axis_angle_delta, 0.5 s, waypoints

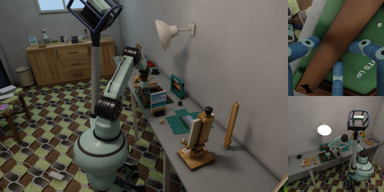R 325 472 835, -3 3 -100, 100 0 -3, 46, tips 0 -37 147, 22 18 145, -22 17 144. Base. Camera -102 -914 1655, 25 83 -49, 95 -31 -4

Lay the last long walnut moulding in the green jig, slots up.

position: 0.0 0.0 0.0; gripper: 6.7; thumb: 0.0 -0.3 -0.1; index: 1.2 0.3 0.2; middle: -1.6 0.4 0.4
